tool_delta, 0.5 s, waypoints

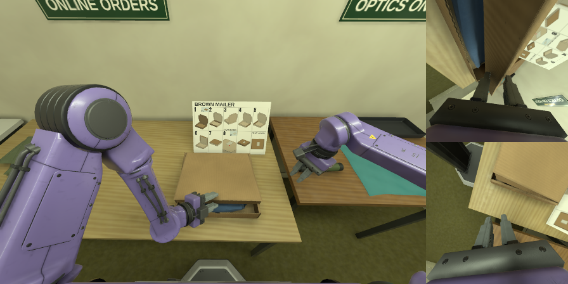R 298 488 281, -16 98 -8, -48 0 88, 20. L 2 590 234, 65 55 53, 2 -70 71, 31. Base. Head 0 48. Camera 742, 0 74 67, 100 0 0

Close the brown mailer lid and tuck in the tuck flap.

R499501499 L504487506496500504498 B500500500 E503501
